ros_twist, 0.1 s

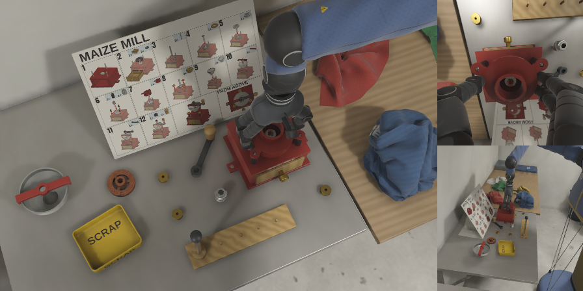R 626 -280 126, 0 1 -100, 25 97 1, 90, tips 0 -58 177, 15 55 178, -15 55 178. Base. Camera 249 66 1213, 35 -19 -92, -50 -86 -1

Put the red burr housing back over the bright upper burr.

twist: {linear: {x: -0.001, y: -0.003, z: -0.021}, angular: {x: 0.00, y: 0.00, z: 0.00}}
gripper: {position: 0.076}
thumb: {thumb_x: 0.000, thumb_y: 0.000, thumb_z: 0.000}
index: {index_x: 0.000, index_y: 0.000, index_z: 0.000}
middle: {middle_x: 0.000, middle_y: 0.000, middle_z: 0.000}
cmd_vel: {linear: {x: 0.000, y: 0.000}, angular: {z: 0.00}}
